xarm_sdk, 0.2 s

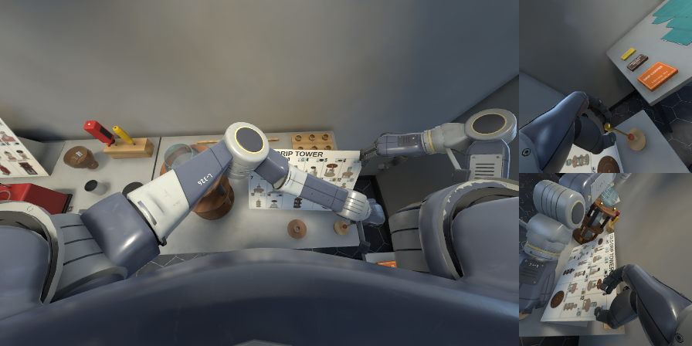R 334 -369 312, 2 5 -100, 34 94 5, 33, tips 15 23 124, 24 70 125, 7 70 125, -10 40 66, -22 39 59. L 185 -360 168, 0 -5 -100, 1 100 -5, 28, tips 15 -25 124, 24 -68 126, 6 -68 125, -10 -40 66, -21 -39 59. Base. Head -3 66. Camera 92 -7 828, 41 -2 -91, -5 -100 0
right.set_servo_cartesian([333.7, -368.9, 311.8, 177.1, 0.1, 159.9])
right.set_gripper_position(291)
right.move_thumb(15.4, 22.6, 124.1)
right.move_index(23.8, 70.5, 125.0)
right.move_middle(6.5, 70.3, 125.3)
right.move_ring(-10.0, 40.5, 66.1)
right.move_little(-21.8, 39.3, 59.2)
left.set_servo_cartesian([184.7, -359.6, 167.7, -176.9, 0.3, 179.6])
left.set_gripper_position(244)
left.move_thumb(15.3, -25.5, 124.2)
left.move_index(23.8, -67.8, 125.8)
left.move_middle(6.4, -68.2, 125.3)
left.move_ring(-10.0, -40.1, 66.3)
left.move_little(-21.0, -39.1, 59.4)
base.move(0.0, 0.0, 0.0)
head.move(-2.9, 65.9)

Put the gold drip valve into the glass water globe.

right.set_servo_cartesian([333.8, -368.7, 311.9, 177.1, 0.1, 159.9])
right.set_gripper_position(296)
right.move_thumb(15.2, 22.6, 124.0)
right.move_little(-21.5, 39.3, 59.3)
left.set_servo_cartesian([184.8, -359.6, 167.8, -176.9, 0.3, 179.6])
left.set_gripper_position(177)
left.move_thumb(15.3, -29.6, 124.2)
left.move_index(23.7, -61.9, 125.8)
left.move_middle(6.4, -63.3, 125.3)
left.move_ring(-10.0, -40.1, 66.5)
left.move_little(-21.5, -39.1, 58.9)
base.move(-0.1, -0.1, 0.0)
